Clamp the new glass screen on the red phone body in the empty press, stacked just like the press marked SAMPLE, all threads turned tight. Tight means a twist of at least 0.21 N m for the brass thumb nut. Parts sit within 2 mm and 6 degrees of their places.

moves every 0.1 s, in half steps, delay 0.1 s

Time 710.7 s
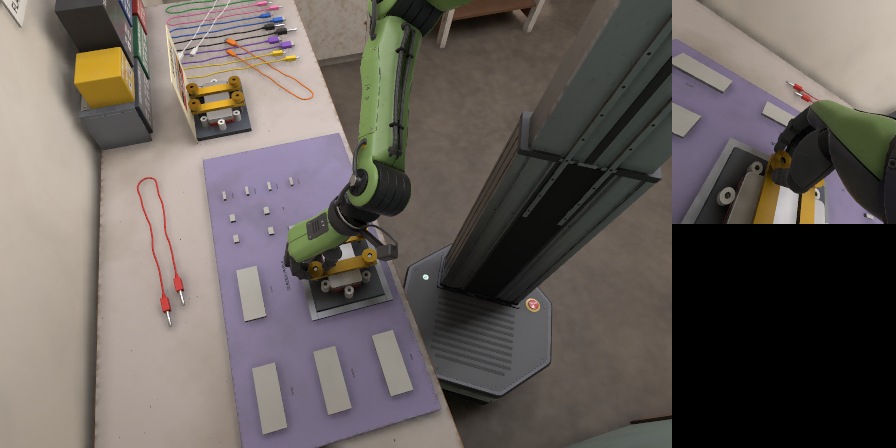C560 R494665323504600500400504492018t512530624i524562625m507563625r490541557e528587395

R501500497502582499500t511540480i497482493m497479490r500501499
R499500498503582501500t515541479m497477489
R502500499504578502500r500501499
R502498496502550503500t520540480
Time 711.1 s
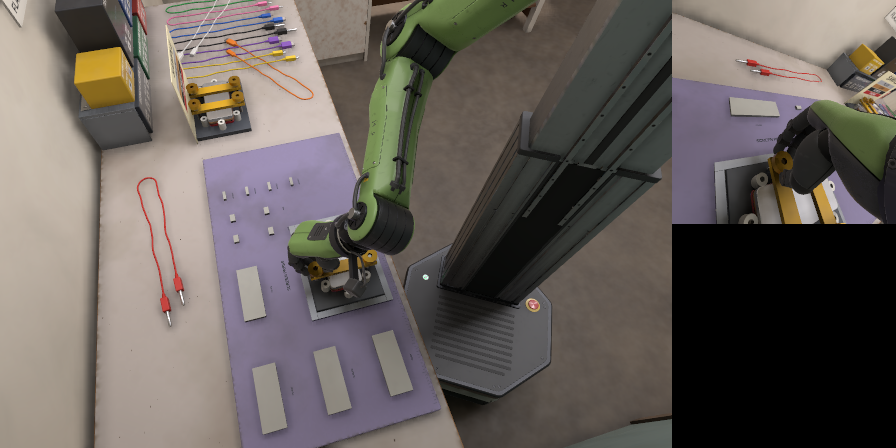C560 R494665323503600499412503547014t504532622i525560624m509562625r490542556e533597383

Rt521539480i495482492m494478488
R498498487498504501500t521534482i496480491
R497498485t522534482m497484491
Rt522533481i496477489m502498499
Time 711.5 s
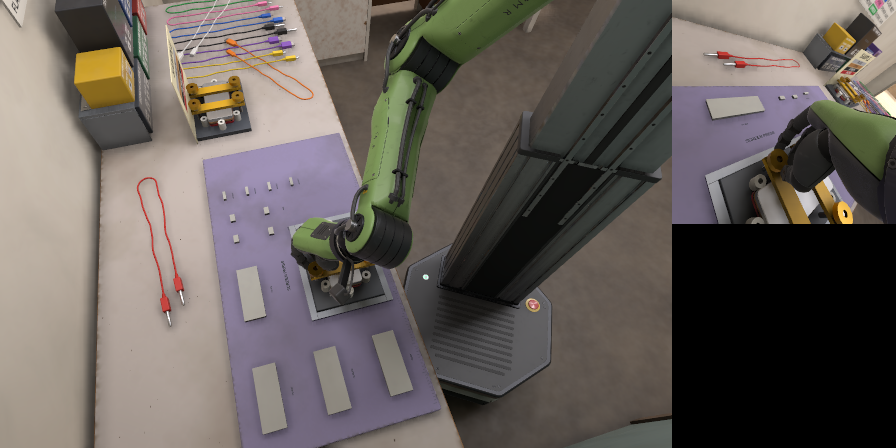C560 R495665324502600500421502561002t506538621i525562625m503548619r490543556e534600378

Rt514535482i494477491m502492497
hold
R494492485
R497486488t516532483i499474490m502491495
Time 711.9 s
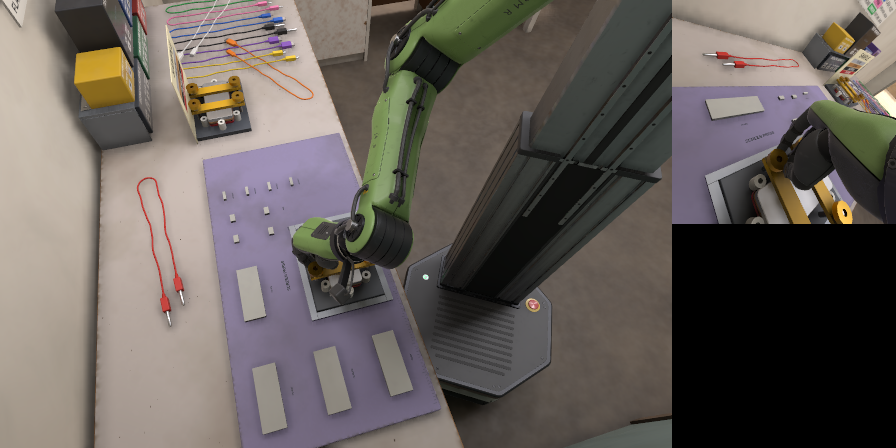C560 R494665324502600500421502561000t503542620i520564625m503548620r490543556e534600378

R497482488499498503500
R498476487t516533482i500473489m502489494
R498474482i501475490m500487493
R501478480498496501500t510524486m500480489
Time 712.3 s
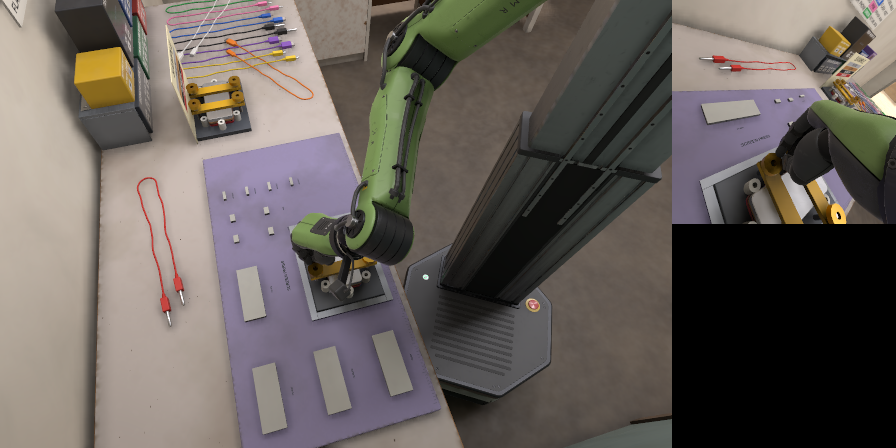C560 R494662324500600500421500561000t510551618i523554624m505556625r490543556e534599378

Rt509523486i497491496m499477487
R502496499t508524486i498494498m497477487
R501498504500500500500t504491507i503509507m500494500r500497511
Rt504492506i502508506
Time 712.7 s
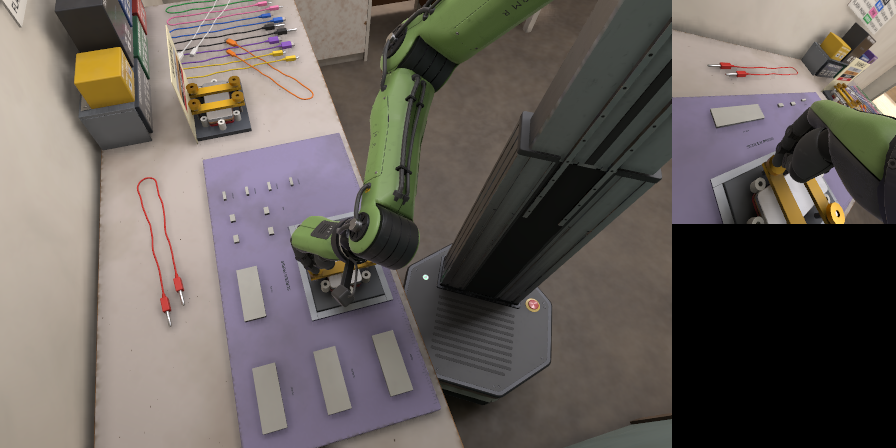C560 R494660322500600500420500560000t512552619i522542620m507556626r490543556e533599378

Rt504503499i499504501m499490495r500499507
Rt505516493i497493496m498484491r500501499
Rt506523488i497489494m498480488r500500497
Rt505515493i499493498m498484492r500500497
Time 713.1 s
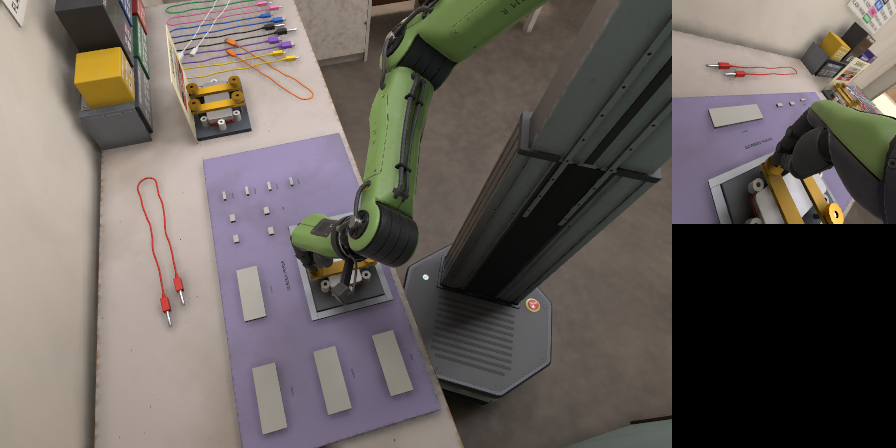C560 R494660322500600500420500560000t512550621i522547623m506555627r490541564e533599378

R499498503499486498500t504506497i500498500m500488495r500500497
R498498501499468498500t503497501i500504502m502494498r500500497
R498498501499454498500t501493502i500503501m503502501r500500497
R500498500499452498500t500493502i500502501r500501498
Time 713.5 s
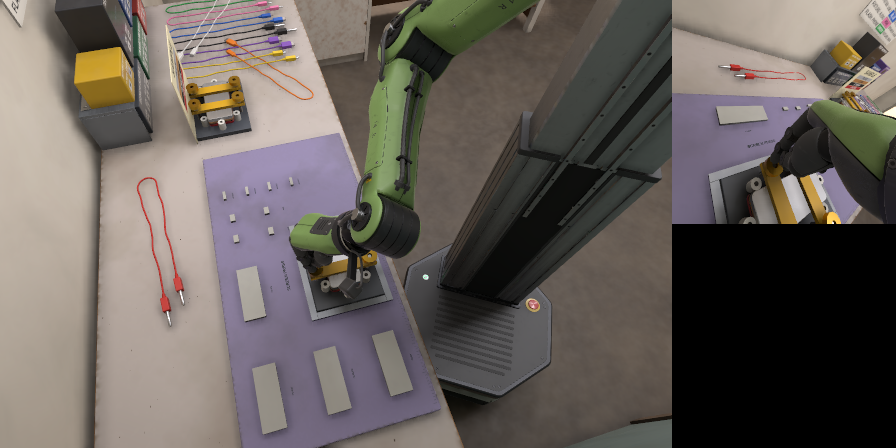C560 R494660322501600500412501548000t515553620i524548625m505548625r490540560e532597381

R503500501499452498500t499493502i501501501
R502500499499452498500t498493502r500501500
R502506499499450498500t498493501i501502500r500500501
R500516500499452498500m500502501
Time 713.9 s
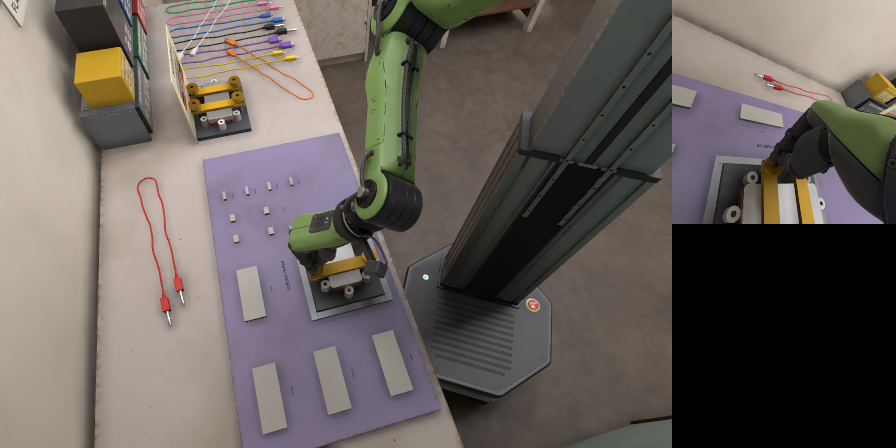C560 R494659323502600500401502515000t516552620i525549625m505548624r490541559e529591389

R500524500499452498500t497493501i501502501r500500501
R500526500499452498500i502503501r500500501
R503526501499466498500t497494501m500503502
R501526502501484497500t496494501i503505501
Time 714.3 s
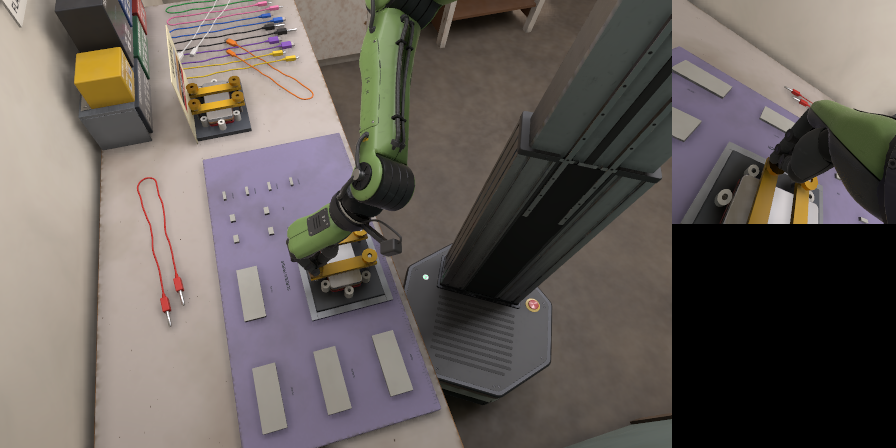C560 R494661323501600499402501481000t516550619i525548625m505547624r490541560e527585395

Rm499503502
R502526499
Rt496494501i503506502
Rt496494501i504506503
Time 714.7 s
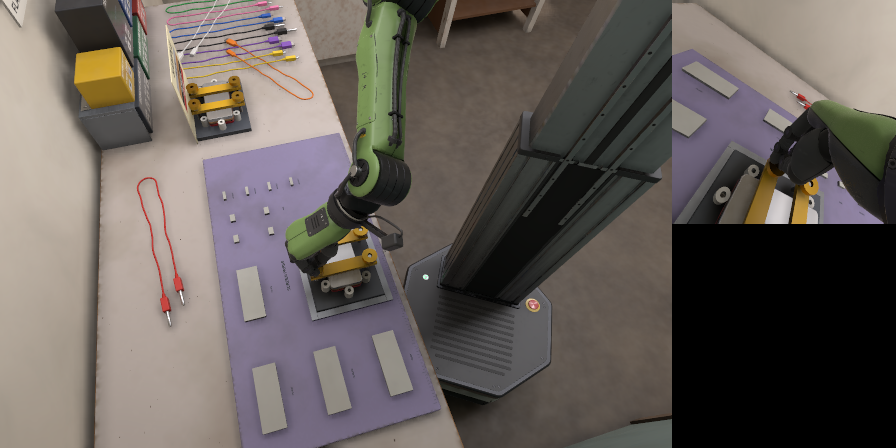C560 R494662322501600499403501476000t515550618i525547624m504546624r490541560e525583396

R498502497500500500500t495493501
hold
Ri503506502
Ri500501500
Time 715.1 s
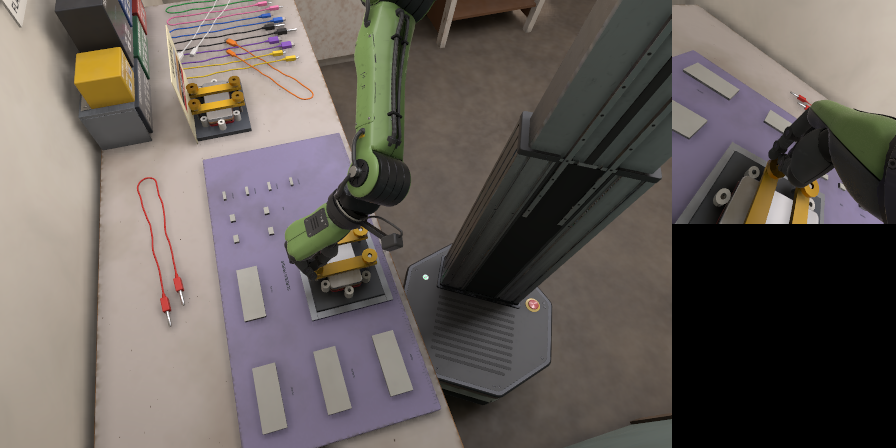C560 R493662322501600499403501476000t515548618i529552626m504546623r490541560e525583396

R504500502i498499500m500506503
Ri498498500
Ri498498499
Ri498498499
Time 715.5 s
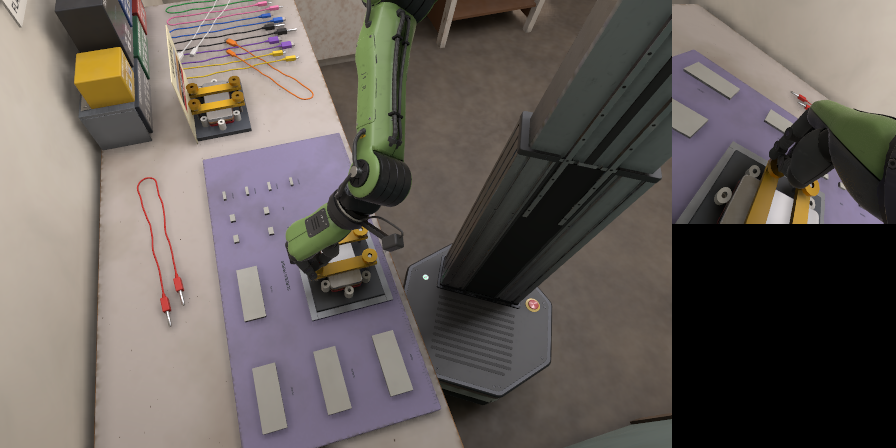C560 R494662322501600499403501476000t515547618i527552626m504547624r490541560e525583396

R500500500500500500500i498499500
Ri499500500
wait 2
Ri500499500m499504503
Rt495492502i501503501m499507503r500500501
Rt495482503i501512502m499517504r500499503
